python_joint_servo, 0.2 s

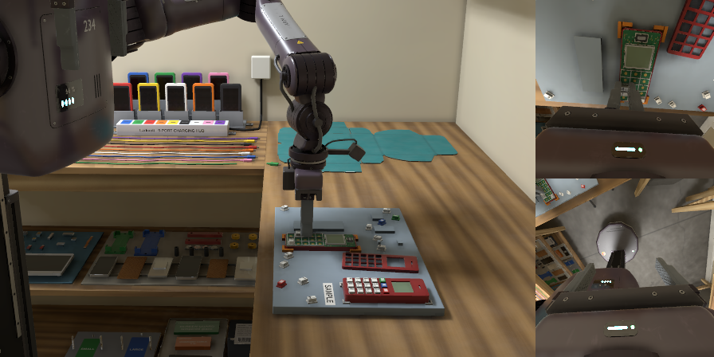R joints 170 40 -100 133 -73 73 -170, 230 -105 401, 0 0 -100, 0 -100 0, 110. L joints 106 51 -125 111 -66 2 -18, 431 245 42, -1 0 -100, 27 -96 0, 12. Torso joints 699. Base. Camera 697 -893 530, -27 91 -32, 96 29 0
right.servo_j([2.960, 0.690, -1.745, 2.321, -1.275, 1.266, -2.972])
right.gripper.move(0.110)
left.servo_j([1.850, 0.893, -2.183, 1.934, -1.145, 0.030, -0.309])
left.gripper.move(0.012)
torso.move(0.699)
base.move(0.000, 0.000, 0.000)

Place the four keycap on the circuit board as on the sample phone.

left.gripper.move(0.017)
